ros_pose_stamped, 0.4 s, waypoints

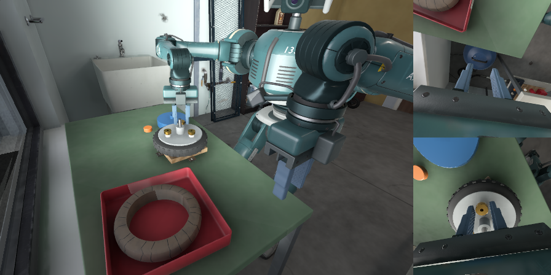R 419 -135 87, 0 -1 -100, -84 54 0, 30. L 508 319 173, -1 1 -100, -99 10 1, 36. Base. Camera 781 415 412, -57 -64 -52, -76 65 3
right_pose: {position: {x: 0.4190, y: -0.1348, z: 0.0872}, orientation: {x: 0.478, y: -0.878, z: 0.004, w: 0.004}}
right_gripper: {position: 0.0303}
left_pose: {position: {x: 0.5075, y: 0.3187, z: 0.1727}, orientation: {x: 0.671, y: -0.742, z: -0.005, w: 0.001}}
left_gripper: {position: 0.0364}
base: {forward: 0.0000, left: 0.0000, turn_left: 0.000}

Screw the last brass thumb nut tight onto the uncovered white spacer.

right_pose: {position: {x: 0.4190, y: -0.1347, z: 0.0873}, orientation: {x: 0.487, y: -0.874, z: 0.004, w: 0.003}}
right_gripper: {position: 0.0003}
left_pose: {position: {x: 0.5075, y: 0.3188, z: 0.1727}, orientation: {x: 0.671, y: -0.742, z: -0.005, w: 0.001}}
base: {forward: 0.0001, left: 0.0001, turn_left: 0.000}
